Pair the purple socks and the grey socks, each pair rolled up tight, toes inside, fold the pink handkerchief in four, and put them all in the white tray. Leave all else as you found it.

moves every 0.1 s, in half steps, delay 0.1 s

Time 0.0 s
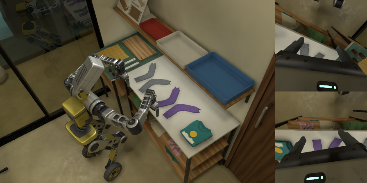C551 R488868498500600500430500571110e463809430 L432864575500600500430500571110e373825613

hold
R500496500 L500496500
R500486500e500486500 L500486500e500486500
R500472500e500470500 L500472500e500470500
R500460500e500460500 L500460500e500460500
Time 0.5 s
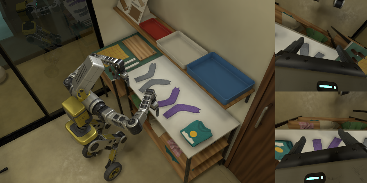C551 R488865498500600500430500571110e463805430 L432861575500600500430500571110e373821613

R500450500e498456501 L500450500e500456500
R500450500e498456501 L500450500e502456499
R500458500e500460500 L500458500e500458500
R500462500e500462500 L500462500e500460500
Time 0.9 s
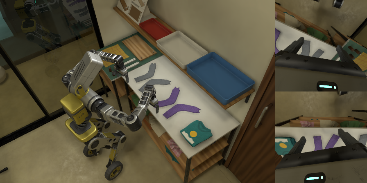C551 R488854498500600500429500571110e462796430 L432850575500600500430500571110e373812613

R500466500e500464500 L500464500e500464500
R500464500e500464500 L500464500e500464500
R500464500e500464500 L500464500e500464500
R500464500e500464500 L500464500e500464500
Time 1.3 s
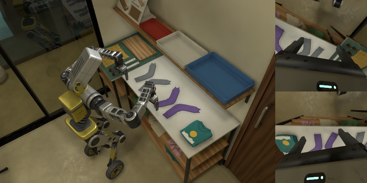C551 R489846498500600500430500571110e462788430 L432842575500600500430500571110e373803613

R500466500e500464500 L500466500e500466500
R500466500e500464500 L500466500e500466500
R500466500e500464500 L500464500e500464500
R500468500e502466499 L500468500e500466500
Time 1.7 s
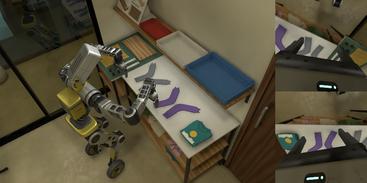C551 R489838498500600500430500571110e462780430 L432834575500600500430500571110e373796613

R500480500e502472499 L500480500e499472503
hold
R500500500 L500500500
R500498500
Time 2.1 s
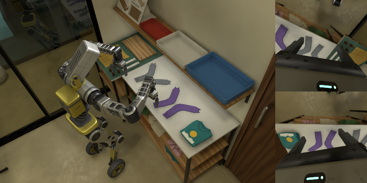C551 R488836498500600500430500571110e463776430 L432832575500600500430500571110e373792613

hold
hold
L495500504500490500460e493486503
L487500510500476500460e480478510
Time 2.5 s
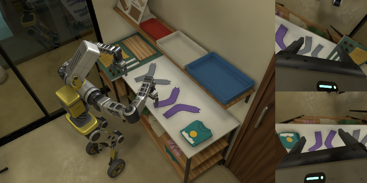C551 R488836498500600500430500571110e463776430 L432832575500600500428500569109e372791614

L475498519500460500460e472482516
L469500524500446500468
L463500526500438500500
L462500529500434500500
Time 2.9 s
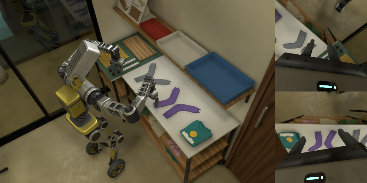C551 R488836498500600500430500571110e463776430 L426832580500600500407500537045e365789618

L460498530500432500500
L460500530500432500500
L462500529500434500500
L462500529498434501500
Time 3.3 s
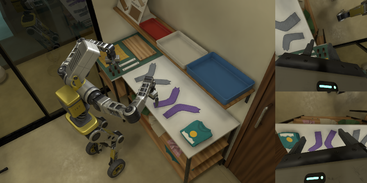C551 R488836498500600500430500571110e463776430 L417832587501600500401501486045e355788622

L462500529498432501500
L460498530501432502500e453490511
L460498530501432502500
L461500527500432500500
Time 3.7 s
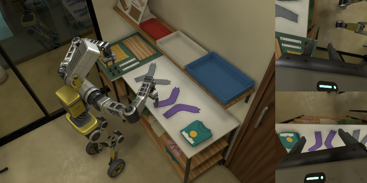C551 R488836498500600500430500571110e463776430 L408832593500600500422500438045e344787625

L462500529500432500500
L462500529500434500500
L460500530501434502500
L460500530501432502500
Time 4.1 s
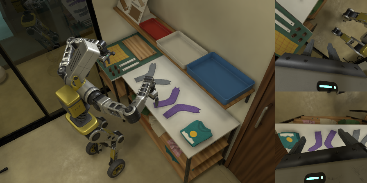C551 R488836498500600500430500571110e463776430 L399832600500600500463500407045e333788627

L462500529500432500500
L461500527500434500500e452498498
L463500526500436500500e453494496
L467500525500440500500
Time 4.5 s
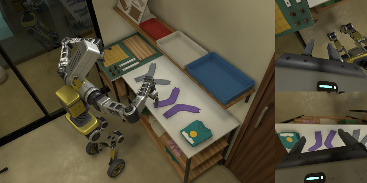C551 R488836498500600500430500571110e463776430 L391832606500600500513500401045e322787626

L474500520500456500500
L484498513501472502500
L492500508501486502500
hold
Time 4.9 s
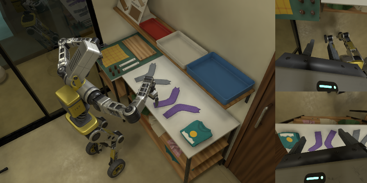C551 R488836498500600500430500571110e463776430 L387832609500600500537500407045e318788626

L500500500
hold
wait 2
R503502503503496497500
R509504505506494493500
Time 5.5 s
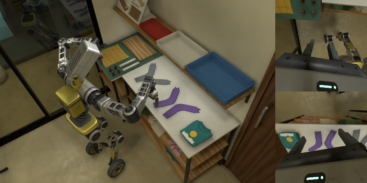C551 R489836498501600501429500570110e463776430 L387832609500600500537500407045e318788626

R514504507508490492500
R518504512511486489500e499514492
R522504517513484484500e495512489
R526504522513480479500
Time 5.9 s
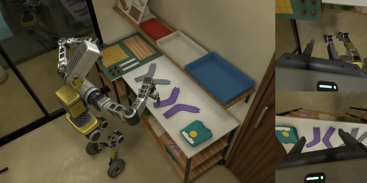C551 R493837500509599509422502563110e462779428 L387832609500600500537500407045e318788626

R527502528516476476500
R527498534519472473500e498536486
R528494542520466470500e501542487
R528488551522462465500e502548488
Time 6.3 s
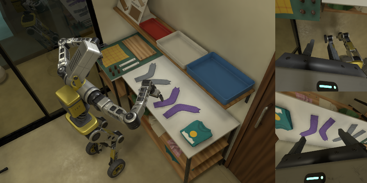C551 R499836508525593526411511545110e462787425 L387832609500600500537500407045e318788626

R525480561522460458500e503548492
R518468570521456452500e506548498
R513458577522452448500e508548503
R506446582521452441500e511552506
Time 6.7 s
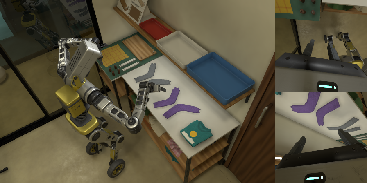C551 R503830523542574552410539518110e463798425 L387832609500600500537500407045e318788626

R499438581519452436500e512546512
R491430577514454429500e512536514
R488426570510460424500e514530522
R484426561504464422500e514522522
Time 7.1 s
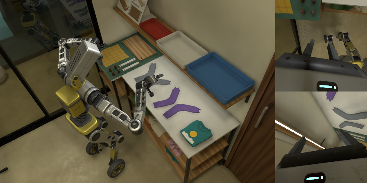C551 R502815540551542575440580496110e466807429 L387832609500600500537500407045e318788626

R482430551500468418500e511514521
R481432543497474415500e511510515
R480436534492480412500e511504515
R477438529488484410500e509500511
